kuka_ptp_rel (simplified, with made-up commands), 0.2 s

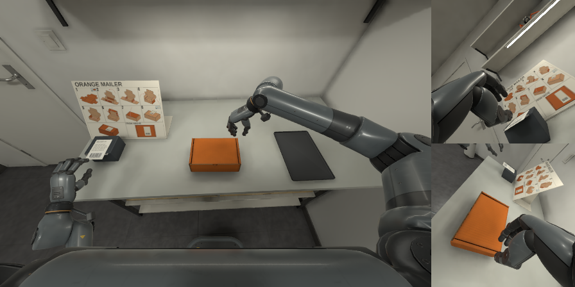R joints 55 57 -54 108 85 -68 -19, 551 -104 976, -4 -17 -98, 25 95 -18, 24, tips 16 27 124, 25 67 125, 6 67 125, -14 67 121. L joints -32 6 27 102 -29 37 50, 398 504 950, 90 11 -42, -41 -5 -91, 30, tips 17 -24 124, 26 -70 125, 6 -70 124, -15 -70 121. Torso joints 698. Base. Head 0 52. Camera 125 1 1446, 62 0 -79, 0 -100 0

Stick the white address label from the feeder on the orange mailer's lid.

R: PTP_REL {A1 0.07, A2 -0.03, A3 -0.04, A4 0.16, A5 -0.12, A6 -0.04, A7 0.23}
L: PTP_REL {A1 1.33, A2 -1.80, A3 1.46, A4 -1.37, A5 0.62, A6 -1.29, A7 -2.34}
L: GRIP(30.1)
